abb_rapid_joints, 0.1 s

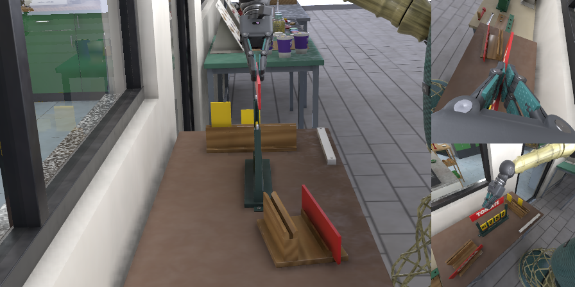R joints 118 21 75 101 131 39 -24, 674 237 307, 0 70 -72, 100 0 0, 6. Torso joints 578. Camera 709 1708 611, 5 -95 -31, -100 -4 -4
MoveAbsJ [117.8,20.9,75.0,100.9,131.3,39.5,-24.2], vmax, fine, tool0;
g_MoveTo 5.5;
Set_torso [578.2];

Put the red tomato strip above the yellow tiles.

MoveAbsJ [117.2,22.8,73.5,102.8,130.2,38.6,-24.2], vmax, fine, tool0;
g_MoveTo 0.0;
